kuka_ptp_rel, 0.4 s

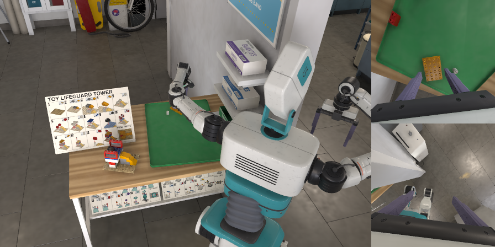R joints 106 43 -65 116 -61 115 -97, 330 -174 303, 0 0 -100, 0 -100 0, 128. L joints 75 66 -73 43 -102 84 -122, 459 688 51, 2 12 -99, -99 15 0, 74. Torso joints 266. Base. Camera -912 -221 1246, 65 41 -64, 54 -84 2

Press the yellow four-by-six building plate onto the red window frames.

L: PTP_REL {A1 -3.83, A2 -1.54, A3 -0.10, A4 -2.58, A5 1.47, A6 -4.08, A7 -0.77}
